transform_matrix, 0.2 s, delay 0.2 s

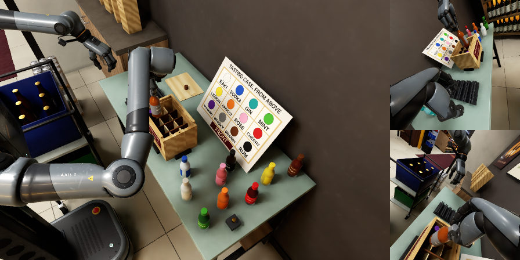R 577 -23 284, 1 2 -100, 8 100 2, 11, tips 17 31 123, 24 58 125, 6 60 125, -13 42 57. L 501 303 224, 0 0 -100, -67 75 0, 34, tips 17 -21 123, 26 -72 124, 6 -72 124, -13 -40 66. Base. Camera 314 -705 911, 35 53 -77, 83 -56 -1
right matrix: -0.996 0.085 0.007 0.577 0.085 0.996 0.016 -0.023 -0.006 0.017 -1.000 0.284; gripper: 0.011; thumb: 0.017 0.031 0.123; index: 0.024 0.058 0.125; middle: 0.006 0.060 0.125; ring: -0.013 0.042 0.057
left matrix: -0.745 -0.667 0.004 0.501 -0.667 0.745 0.000 0.303 -0.003 -0.003 -1.000 0.224; gripper: 0.034; thumb: 0.017 -0.021 0.123; index: 0.026 -0.072 0.124; middle: 0.006 -0.072 0.124; ring: -0.013 -0.040 0.066
base: 0.000 0.000 0.000

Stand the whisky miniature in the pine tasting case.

right matrix: -0.997 0.078 0.008 0.577 0.078 0.997 0.026 -0.023 -0.006 0.026 -1.000 0.251; gripper: 0.000; thumb: 0.019 0.051 0.116; index: 0.024 0.048 0.121; middle: 0.006 0.049 0.120; ring: -0.013 0.041 0.057
left gripper: 0.035; thumb: 0.017 -0.022 0.123
